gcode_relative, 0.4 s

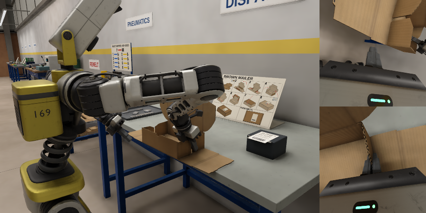R 487 -152 26, 49 2 -87, 4 -100 0, 3. L 343 161 7, 47 -58 -67, 4 -74 67, 0. Base. Camera -186 -832 431, 57 79 -23, 81 -59 -2

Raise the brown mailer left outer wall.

T1 G91 G1 X0.0 Y0.0 Z0.0 A0.0 B0.0 C0.0 S0.0
T2 G91 G1 X5.0 Y-2.2 Z-10.8 A-2.9 B-2.8 C2.2 S0.2
